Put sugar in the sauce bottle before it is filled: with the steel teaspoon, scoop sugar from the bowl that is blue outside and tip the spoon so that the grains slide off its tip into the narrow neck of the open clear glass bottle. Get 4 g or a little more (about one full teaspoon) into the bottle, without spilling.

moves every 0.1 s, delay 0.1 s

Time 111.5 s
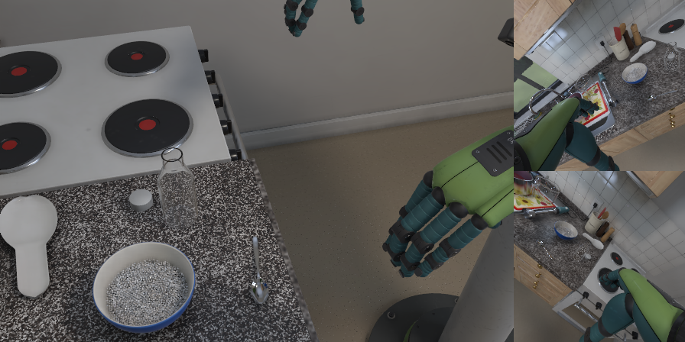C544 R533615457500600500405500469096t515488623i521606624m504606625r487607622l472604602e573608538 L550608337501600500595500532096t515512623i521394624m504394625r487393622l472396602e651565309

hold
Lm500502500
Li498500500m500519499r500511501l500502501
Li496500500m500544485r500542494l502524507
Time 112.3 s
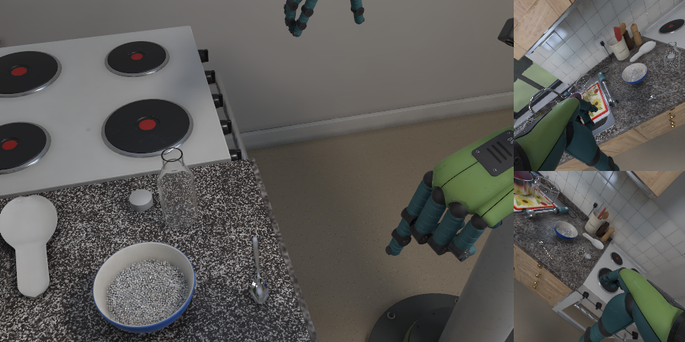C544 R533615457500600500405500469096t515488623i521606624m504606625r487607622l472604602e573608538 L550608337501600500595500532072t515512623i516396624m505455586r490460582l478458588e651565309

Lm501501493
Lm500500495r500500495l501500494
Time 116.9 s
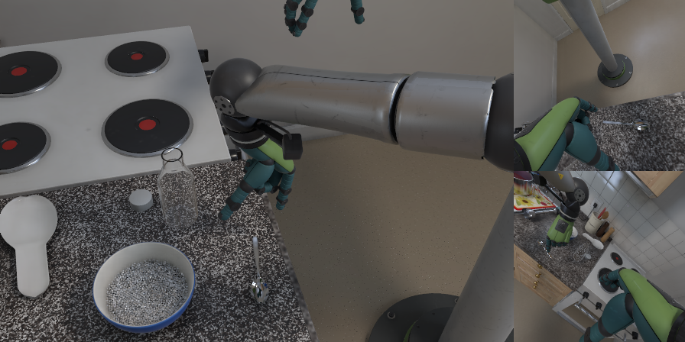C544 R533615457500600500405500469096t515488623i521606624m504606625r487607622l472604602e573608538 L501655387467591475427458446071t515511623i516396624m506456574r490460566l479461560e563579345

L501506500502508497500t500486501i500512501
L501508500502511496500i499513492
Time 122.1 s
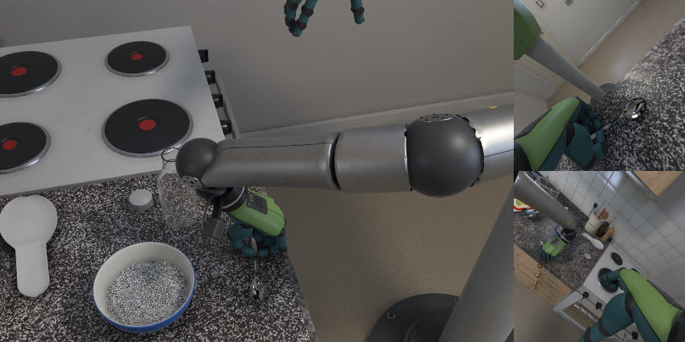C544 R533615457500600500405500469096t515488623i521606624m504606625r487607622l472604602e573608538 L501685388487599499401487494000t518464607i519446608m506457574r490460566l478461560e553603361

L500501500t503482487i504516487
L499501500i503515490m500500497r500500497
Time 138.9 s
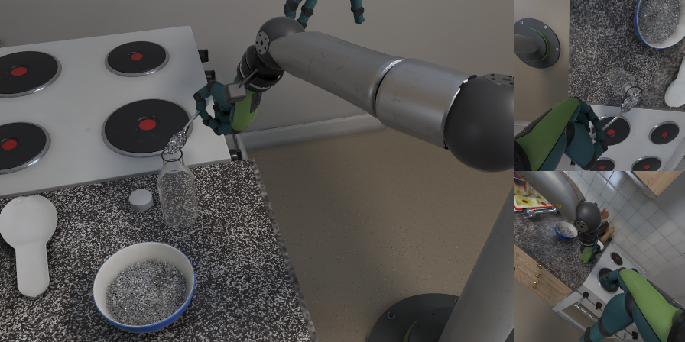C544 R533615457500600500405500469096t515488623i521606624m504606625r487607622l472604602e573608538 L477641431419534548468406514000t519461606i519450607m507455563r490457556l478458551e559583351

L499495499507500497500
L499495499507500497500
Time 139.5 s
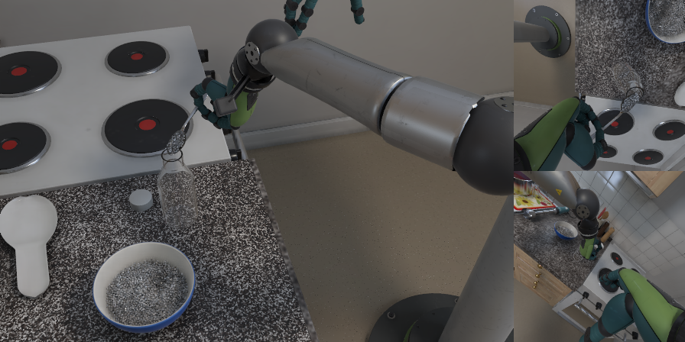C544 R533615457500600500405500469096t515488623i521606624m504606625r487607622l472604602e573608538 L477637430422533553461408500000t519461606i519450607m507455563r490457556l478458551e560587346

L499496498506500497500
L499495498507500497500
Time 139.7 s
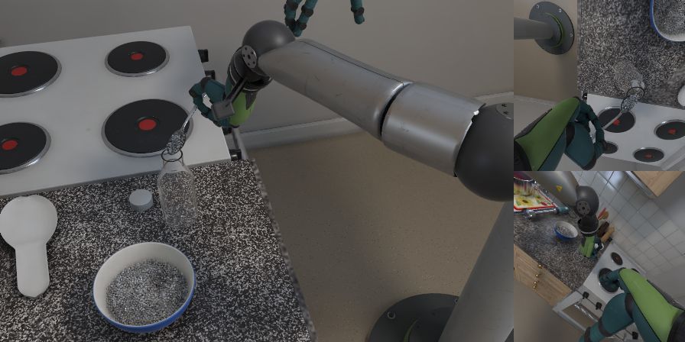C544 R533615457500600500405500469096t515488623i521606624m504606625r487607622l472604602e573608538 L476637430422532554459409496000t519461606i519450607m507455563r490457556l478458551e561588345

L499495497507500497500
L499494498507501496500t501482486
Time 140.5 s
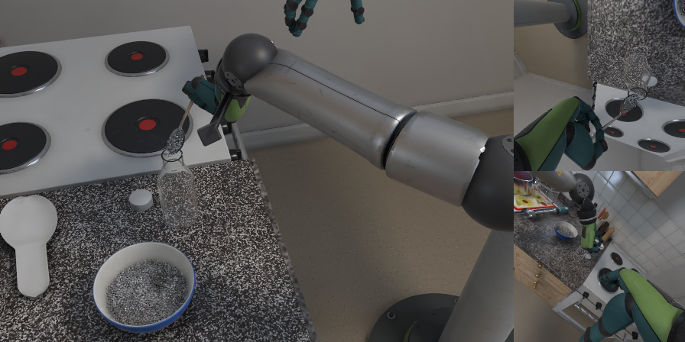C544 R533615457500600500405500469096t515488623i521606624m504606625r487607622l472604602e573608538 L475631428427527562448419473000t519461606i519450607m507455563r490457556l478458551e563595341

L496493493512500494500
L496493493512500494500
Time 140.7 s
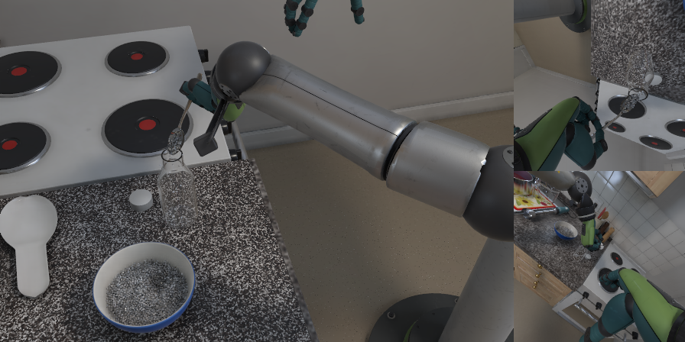C544 R533615457500600500405500469096t515488623i521606624m504606625r487607622l472604602e573608538 L474630426428525564444424466000t519461606i519450607m507455563r490457556l478458551e563598340

L496494493512500495500
L497496494509500496500
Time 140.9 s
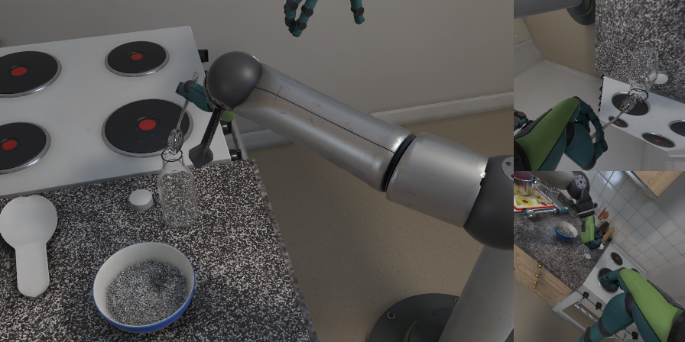C544 R533615457500600500405500469096t515488623i521606624m504606625r487607622l472604602e573608538 L474628425428523566442429461000t519461606i519450607m507455563r490457556l478458551e563599339

L498498496506500497500
hold
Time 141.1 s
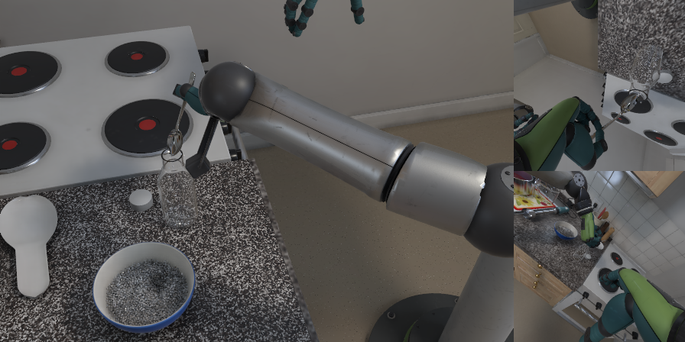C544 R533615457500600500405500469096t515488623i521606624m504606625r487607622l472604602e573608538 L473627424429521567439434456000t519461606i519450607m507455563r490457556l478458551e563602339

L500500499
hold
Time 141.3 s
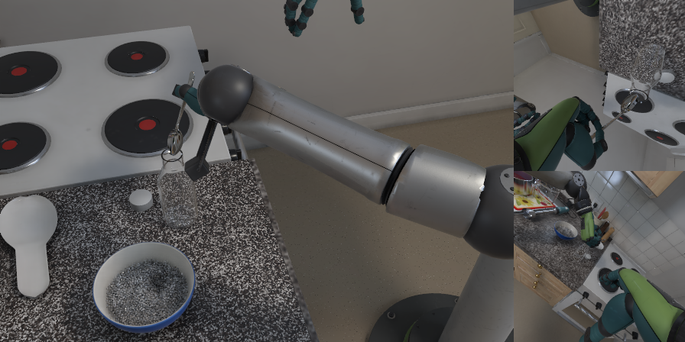C544 R533615457500600500405500469096t515488623i521606624m504606625r487607622l472604602e573608538 L473627424429520568439434456000t519461606i519450607m507455563r490457556l478458551e563602339

hold
hold
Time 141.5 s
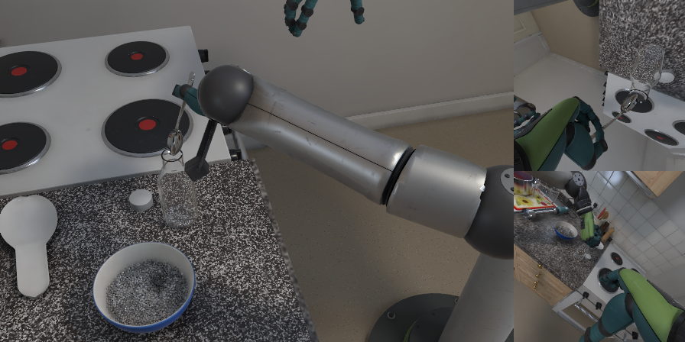C544 R533615457500600500405500469096t515488623i521606624m504606625r487607622l472604602e573608538 L473627424429520568439434456000t519461606i519450607m507455563r490457556l478458551e563602339

hold
hold
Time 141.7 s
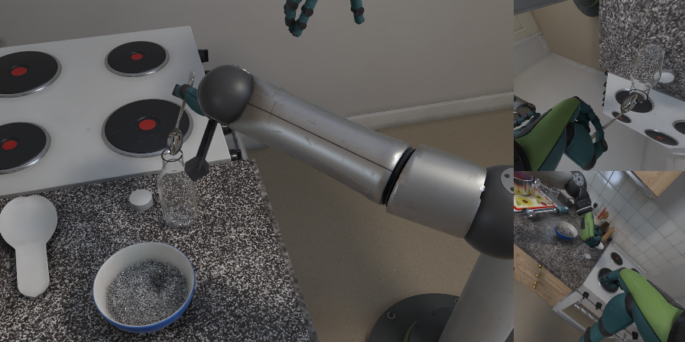C544 R533615457500600500405500469096t515488623i521606624m504606625r487607622l472604602e573608538 L473627424429520568439434456000t519461606i519450607m507455563r490457556l478458551e563602339

hold
L500498501499500500500
L501496502497500501500
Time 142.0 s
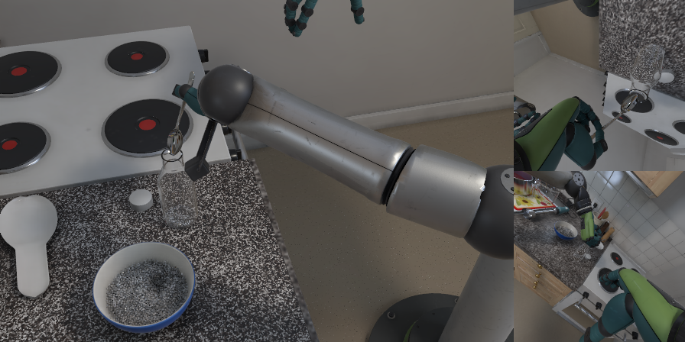C544 R533615457500600500405500469096t515488623i521606624m504606625r487607622l472604602e573608538 L473627424429520567439434456000t519461606i519450607m507455563r490457556l478458551e563602339

L503494504494500503500
L505493505492499504500
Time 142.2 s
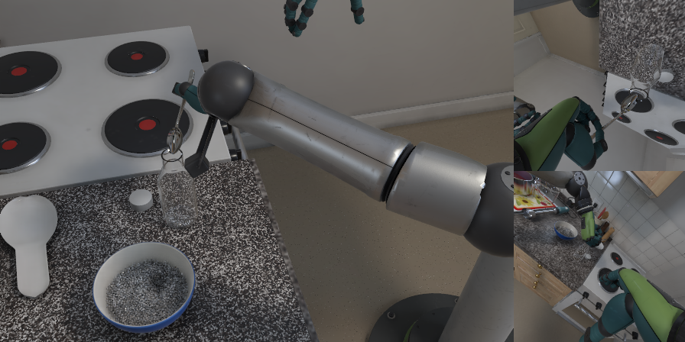C544 R533615457500600500405500469096t515488623i521606624m504606625r487607622l472604602e573608538 L473626424429522567440432458000t519461606i519450607m507455563r490457556l478458551e563600339

L507494501490498505500
L509500496487497505500
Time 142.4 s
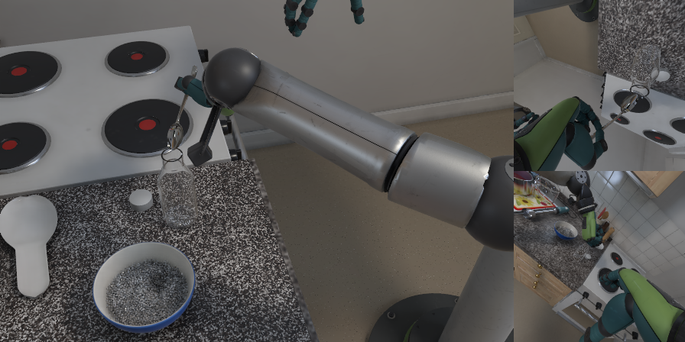C544 R533615457500600500405500469096t515488623i521606624m504606625r487607622l472604602e573608538 L475625425428523565443427462000t519461606i519450607m507455563r490457556l478458551e564596338

L511507490485496504500e507480493
L512513486485495503500e508481492
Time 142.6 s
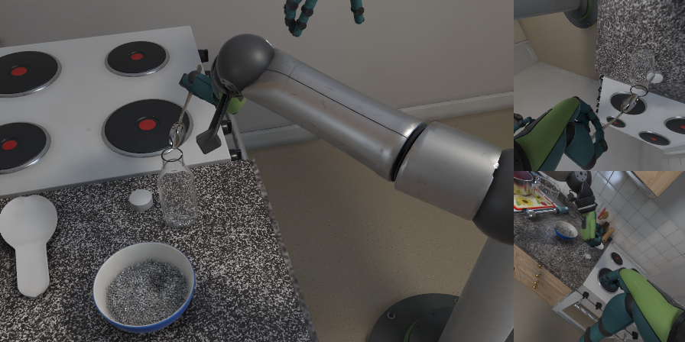C544 R533615457500600500405500469096t515488623i521606624m504606625r487607622l472604602e573608538 L477625423425527560447421469000t519461606i519450607m507455563r490457556l478458551e566592337

L513516483485494502500
L513518481484493501500
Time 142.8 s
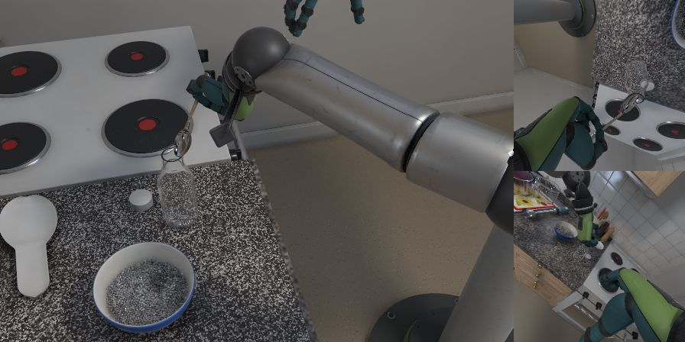C544 R533615457500600500405500469096t515488623i521606624m504606625r487607622l472604602e573608538 L478628421423530556449418474000t519461606i519450607m507455563r490457556l478458551e567590336

L513518482483493500500
L513518482483493500500
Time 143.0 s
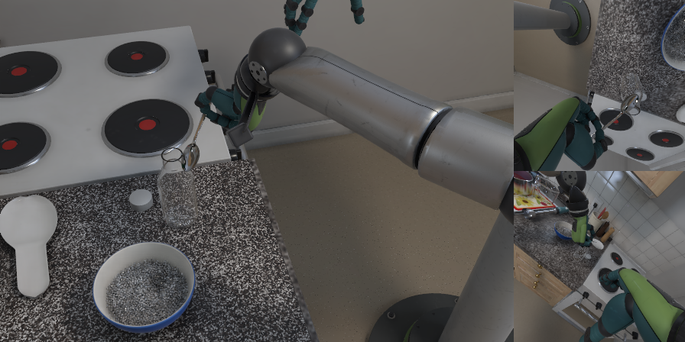C544 R533615457500600500405500469096t515488623i521606624m504606625r487607622l472604602e573608538 L482633415419537546452414484000t519461606i519450607m507455563r490457556l478458551e569586334

L513518482484493499500
L513518481484492498500
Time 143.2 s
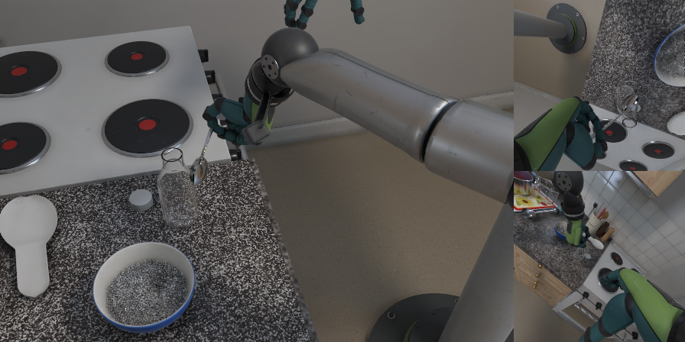C544 R533615457500600500405500469096t515488623i521606624m504606625r487607622l472604602e573608538 L485637411417542536452412492000t519461606i519450607m507455563r490457556l478458551e569584334

L513518482484492498500
L513518482484492497500
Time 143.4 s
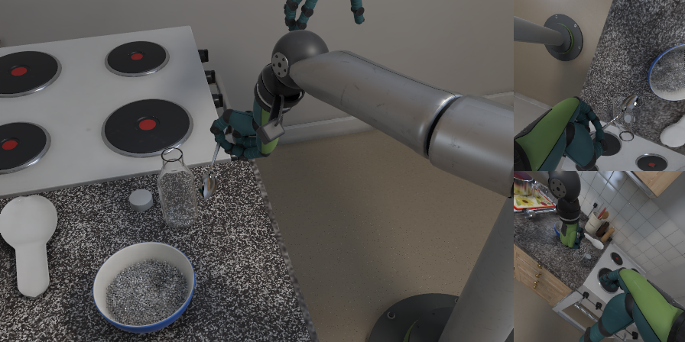C544 R533615457500600500405500469096t515488623i521606624m504606625r487607622l472604602e573608538 L487640407416546529452413498000t519461606i519450607m507455563r490457556l478458551e569583334

L513519482484492495500
L512521483486493493500
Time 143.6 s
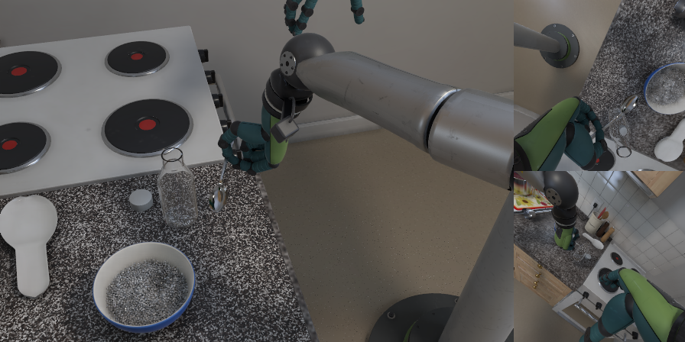C544 R533615457500600500405500469096t515488623i521606624m504606625r487607622l472604602e573608538 L490645402416551516449414507000t519461606i519450607m507455563r490457556l478458551e568581337

L511524485490494490500e493499511
L510527485493496486500
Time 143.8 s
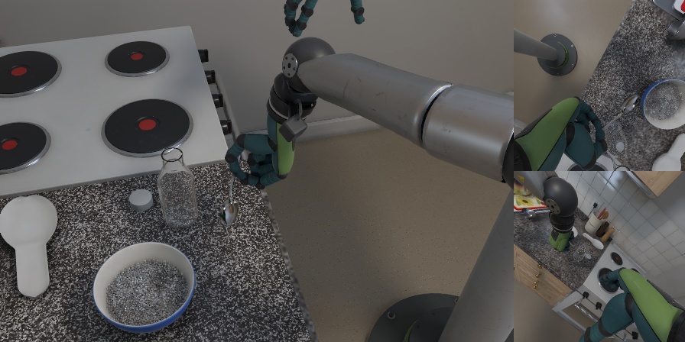C544 R533615457500600500405500469096t515488623i521606624m504606625r487607622l472604602e573608538 L492649399417555508446417512000t519461606i519450607m507455563r490457556l478458551e567581338

L509529487495498484500
L509532487497498482500
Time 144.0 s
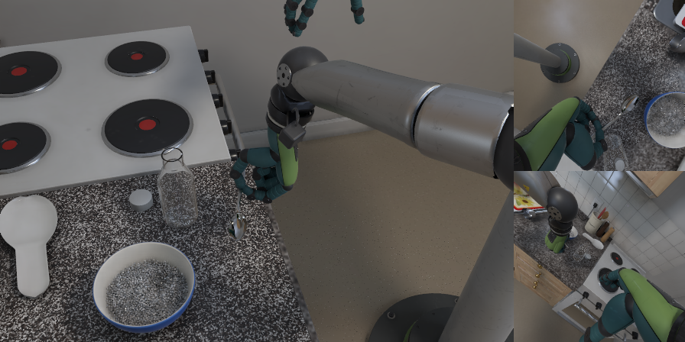C544 R533615457500600500405500469096t515488623i521606624m504606625r487607622l472604602e573608538 L495655395423563502438423514000t518461606i519450607m507455563r490457556l478458551e566581340

L508532488499498482500
L508530490499498484500
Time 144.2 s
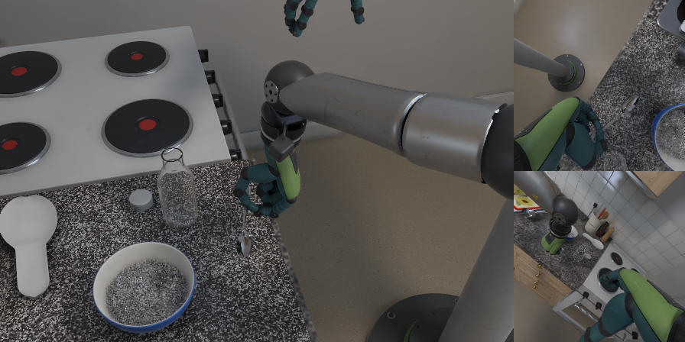C544 R533615457500600500405500469096t515488623i521606624m504606625r487607622l472604602e573608538 L498664392434575499425435515000t518461606i519450607m507455563r490457556l478458551e563586342

L506530492499499487500
L504528494500499491500
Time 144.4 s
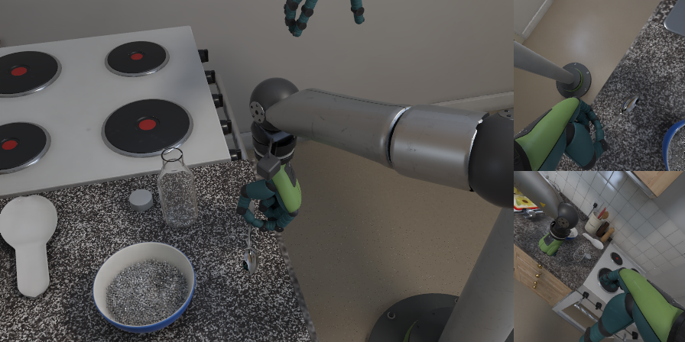C544 R533615457500600500405500469096t515488623i521606624m504606625r487607622l472604602e573608538 L500671389443582498418444514000t518461606i519450607m507455563r490457556l478458551e561590344

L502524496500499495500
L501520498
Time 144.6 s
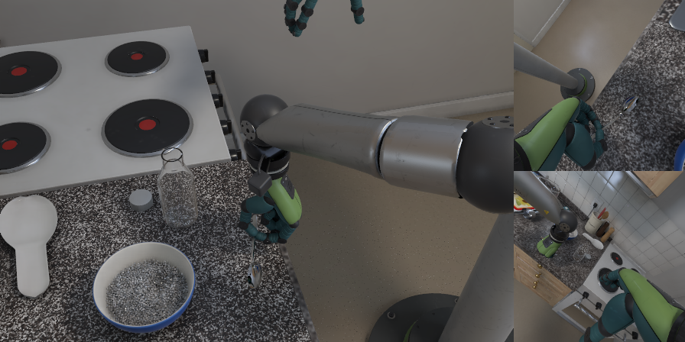C544 R533615457500600500405500469096t515488623i521606624m504606625r487607622l472604602e573608538 L501677388448586497415449514000t518461606i519450607m507455563r490457556l478458551e560593345

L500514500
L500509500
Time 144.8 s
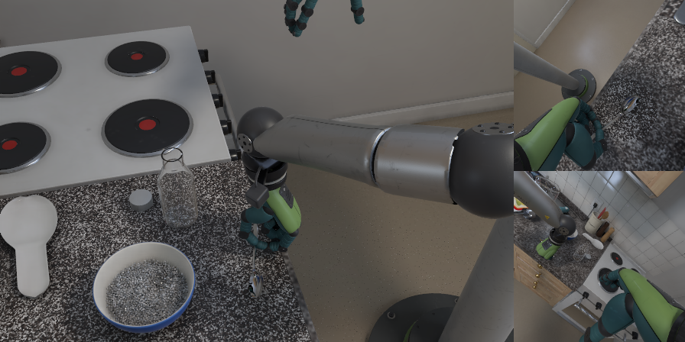C544 R533615457500600500405500469096t515488623i521606624m504606625r487607622l472604602e573608538 L501680388449586497415450514000t518461606i519450607m507455563r490457556l478458551e560594345

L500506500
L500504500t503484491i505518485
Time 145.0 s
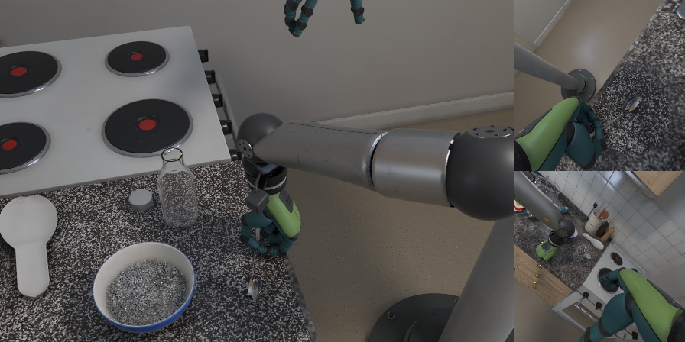C544 R533615457500600500405500469096t515488623i521606624m504606625r487607622l472604602e573608538 L501682388449586497415450514000t518459603i519450608m507455563r490457556l478458551e560595346

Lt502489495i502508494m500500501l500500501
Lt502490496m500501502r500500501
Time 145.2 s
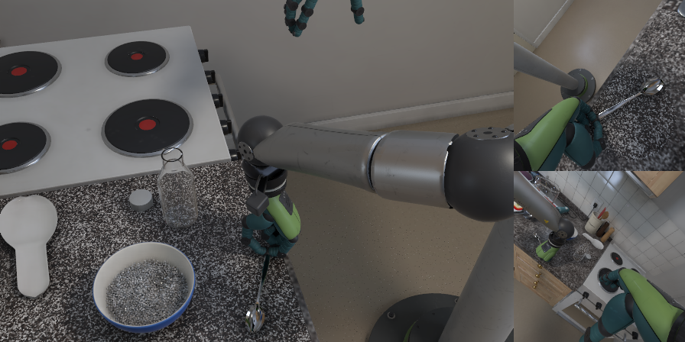C544 R533615457500600500405500469096t515488623i521606624m504606625r487607622l472604602e573608538 L501684388449586497415450514000t517458604i520452606m507455563r490457556l478458551e560596346

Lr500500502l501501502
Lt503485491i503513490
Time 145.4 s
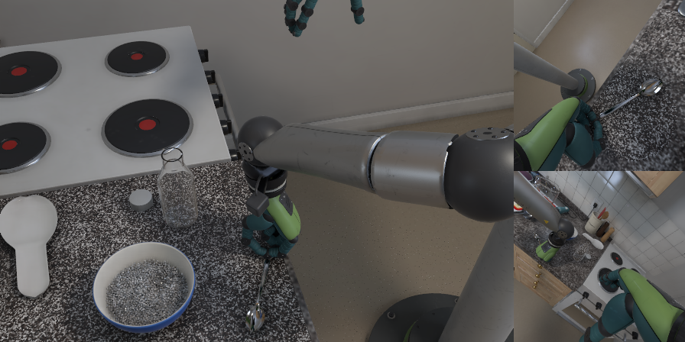C544 R533615457500600500405500469096t515488623i521606624m504606625r487607622l472604602e573608538 L501684388449586497415450514000t516458605i520451607m507455564r490457557l478458551e560596346

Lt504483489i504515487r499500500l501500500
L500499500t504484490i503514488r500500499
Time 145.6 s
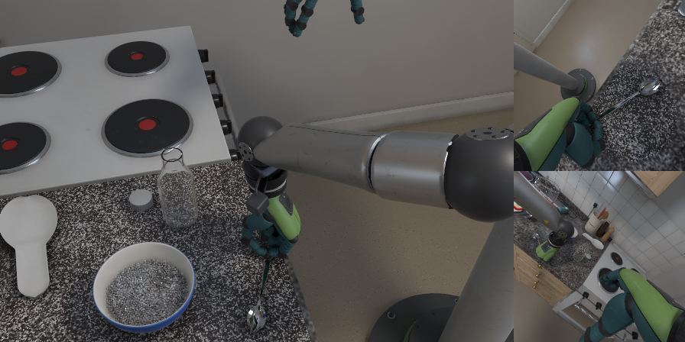C544 R533615457500600500405500469096t515488623i521606624m504606625r487607622l472604602e573608538 L501684388449586497415449514000t516458605i520451607m507456564r490457558l479459553e560596346

L500496500t503495496i501502495m500500502r500501501l501500502
L500492500t500514501i498484500m500501507r501502506l501503503
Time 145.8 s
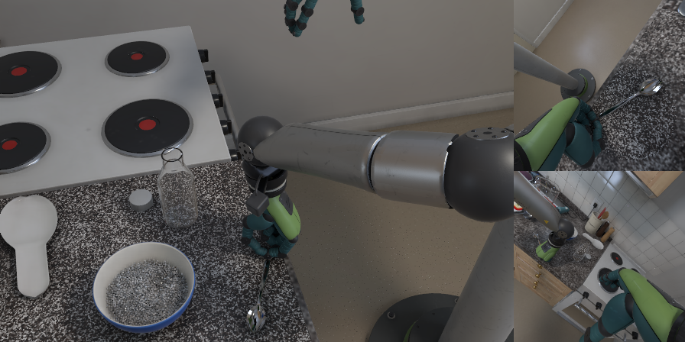C544 R533615457500600500405500469096t515488623i521606624m504606625r487607622l472604602e573608538 L501683388449586497415449514000t516458604i520450607m507456564r490458557l478459552e560595346

L501485501t499523503i497477501m500501505r500501505l500501504
L502478501t499524503l500501503
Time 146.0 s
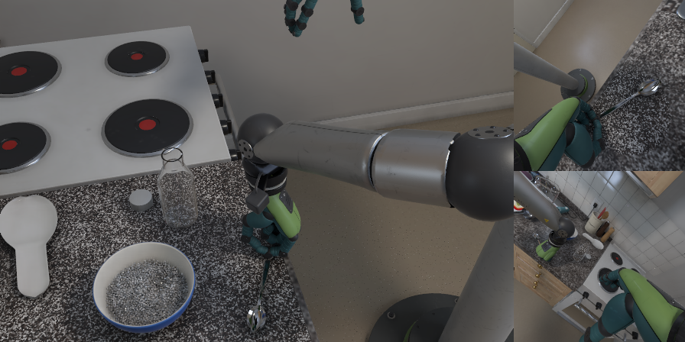C544 R533615457500600500405500469096t515488623i521606624m504606625r487607622l472604602e573608538 L501682388449586497415449514000t516459603i520447606m507456567r490459559l479460554e560595345

L504470501t500514501i498486501m500500505r500500502
L506465500t501506500r500500502l500500502
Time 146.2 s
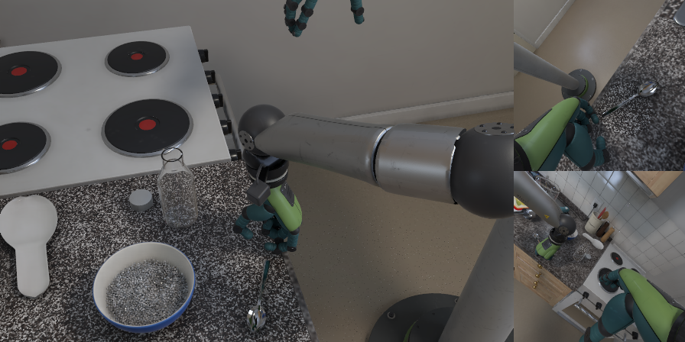C544 R533615457500600500405500469096t515488623i521606624m504606625r487607622l472604602e573608538 L501675388449586497415449514022t515480607i517429608m507457570r490459563l479460556e561591344

L510460500r500500502l500500502
L513459500t500501500r500500502
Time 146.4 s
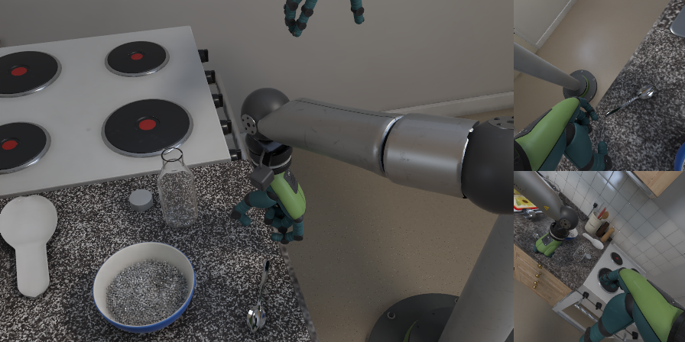C544 R533615457500600500405500469096t515488623i521606624m504606625r487607622l472604602e573608538 L503667388448586497415449514027t516482607i516424608m507457574r490459564l479460557e563587341

L515457500t500499500l500500502
L515458499i500501500r500501501e512479491
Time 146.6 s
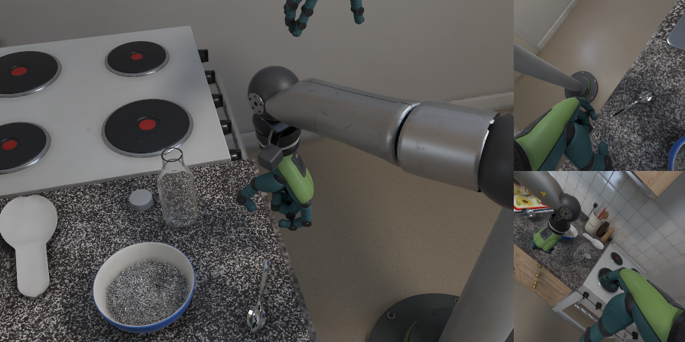C544 R533615457500600500405500469096t515488623i521606624m504606625r487607622l472604602e573608538 L506658388448586497415449514027t516483607i516424608m507457575r490459565l478461558e566583339

L513463499e511481494
L510470499
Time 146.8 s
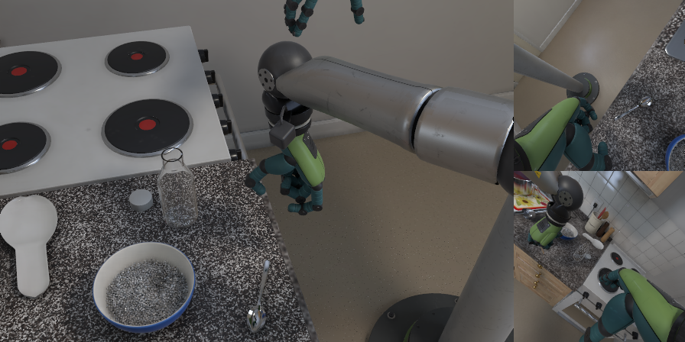C544 R533615457500600500405500469096t515488623i521606624m504606625r487607622l472604602e573608538 L508651388448586497415449514027t516482607i516424608m507457575r490459566l478461559e567581338

L507480500
L504488500
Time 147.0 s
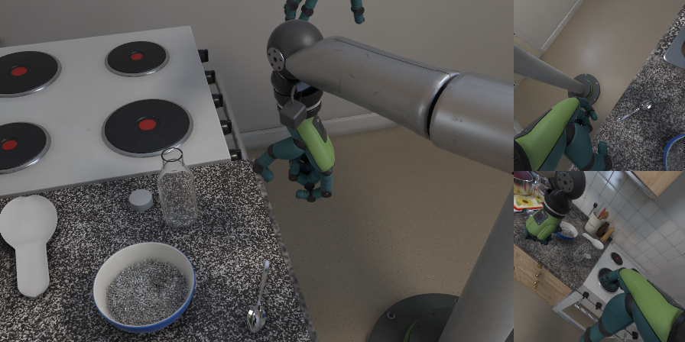C544 R533615457500600500405500469096t515488623i521606624m504606625r487607622l472604602e573608538 L511644388448586497415449514026t516482607i516425608m507457575r490460566l478460560e569578336

hold
L500499500
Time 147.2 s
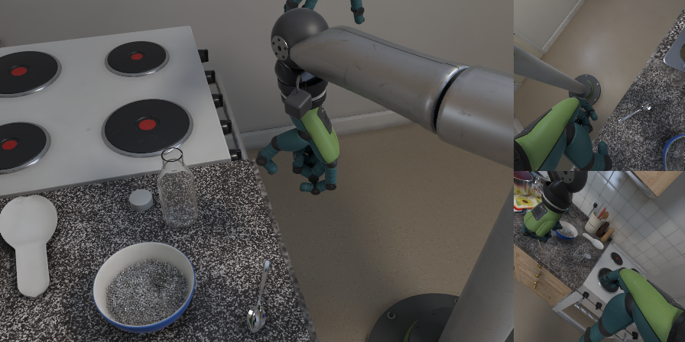C544 R533615457500600500405500469096t515488623i521606624m504606625r487607622l472604602e573608538 L512641388449586497415449514026t516482607i516425608m507457575r490460566l478460560e570576336

hold
hold
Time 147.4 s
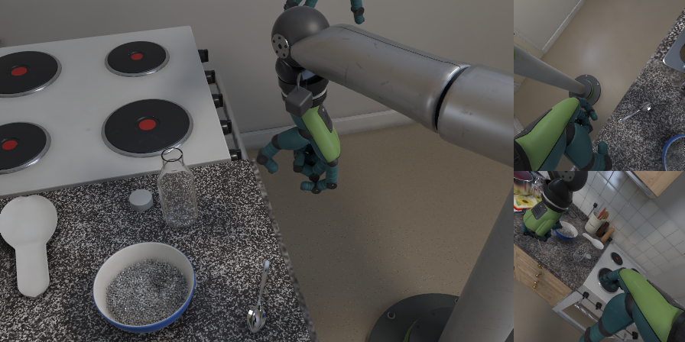C544 R533615457500600500405500469096t515488623i521606624m504606625r487607622l472604602e573608538 L512641388449586497415449513026t516482607i516425608m507457575r490460566l478460560e570576336

hold
hold
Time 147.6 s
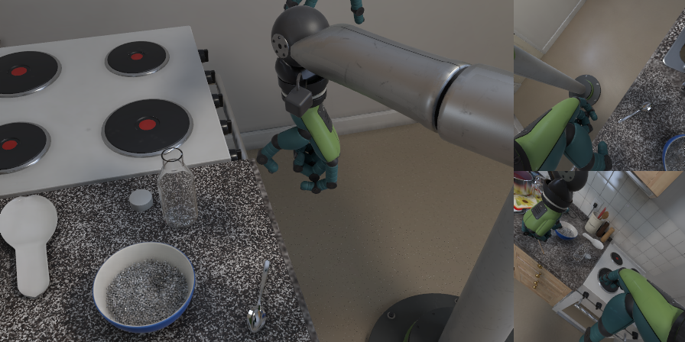C544 R533615457500600500405500469096t515488623i521606624m504606625r487607622l472604602e573608538 L512641388449586497415449513026t516482607i516425608m507457575r490460566l478460560e570576336

hold
hold
